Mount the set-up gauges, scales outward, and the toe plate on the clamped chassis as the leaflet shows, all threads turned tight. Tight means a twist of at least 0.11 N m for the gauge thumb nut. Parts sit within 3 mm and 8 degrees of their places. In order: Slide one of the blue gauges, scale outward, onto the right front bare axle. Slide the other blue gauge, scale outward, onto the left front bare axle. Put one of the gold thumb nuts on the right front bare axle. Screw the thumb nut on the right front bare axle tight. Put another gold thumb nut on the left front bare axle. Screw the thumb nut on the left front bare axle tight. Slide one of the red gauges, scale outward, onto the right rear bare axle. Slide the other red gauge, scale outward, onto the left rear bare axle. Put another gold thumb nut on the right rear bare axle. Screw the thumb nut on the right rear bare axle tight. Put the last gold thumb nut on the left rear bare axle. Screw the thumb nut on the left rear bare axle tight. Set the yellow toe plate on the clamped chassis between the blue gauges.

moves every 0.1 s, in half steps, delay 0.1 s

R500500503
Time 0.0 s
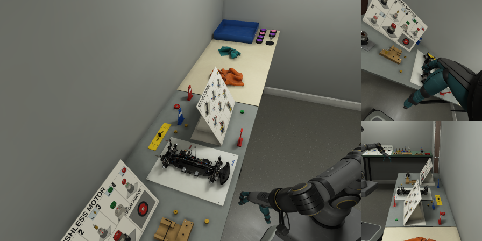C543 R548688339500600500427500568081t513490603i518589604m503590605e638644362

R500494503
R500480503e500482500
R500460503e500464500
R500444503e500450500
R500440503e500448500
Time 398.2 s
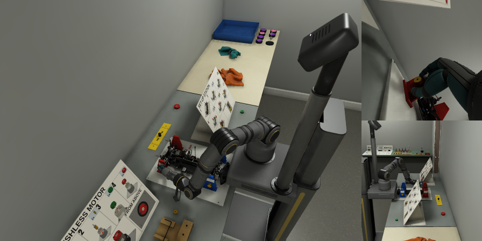C543 R460755429461562568435429527021t512516604i513562605m505537562e531673403

hold
hold
R498496501493500486500t500502500i500497500
R496494500488500470500
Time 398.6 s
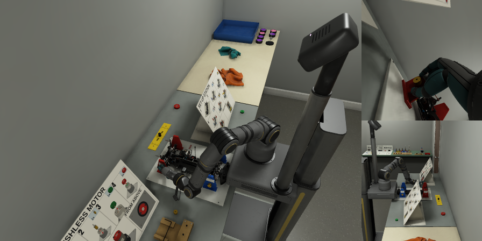C543 R460754429461562568434429527021t512516604i513562605m505537562e531673403

R493492499479500450500t501509498i501490498m500500499
R491492500474500435500t501500500i500499500m500500501
R488492503467500421500t501507499i501493499m500500499
R487492506462500412500t499498501i499504501m500500501
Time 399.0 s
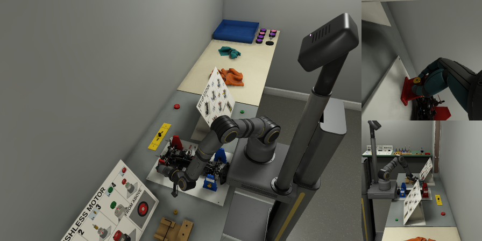C543 R460754429484579559417457535014t513520604i513557605m506537562e532664409

R488494508459500404500t499498501
R488498508456500399500t499500501i499500501
R488502508456498403500t500505500i500495500
R491504509459498413500t500506500i500494500
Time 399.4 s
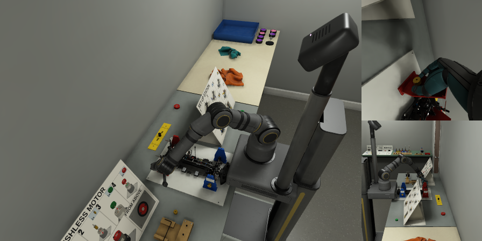C543 R459754429540584535411526538012t513522605i513556606m506537563e525664430

R494504507468498433500t500505500i500495500
R498504505479498455500t500503499i500495499m500500499
R504500503496500491500t501509497i502488496m500500498
R507496501511500523500t502517494i504481492m500500497
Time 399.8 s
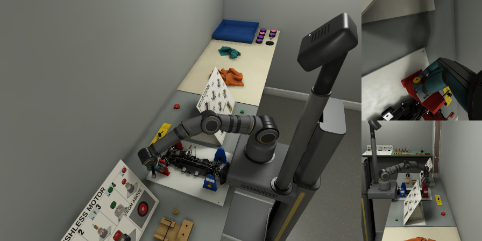C543 R459754429565572524424557531007t513526604i513553606m506537562e520677434

R510490498527500562500t502520493i504479491m500500497
R512490492540500589500t502519493i503479491m500500497e563386437
R515492490544500607500t502520492m500500497
R516496488545498614500
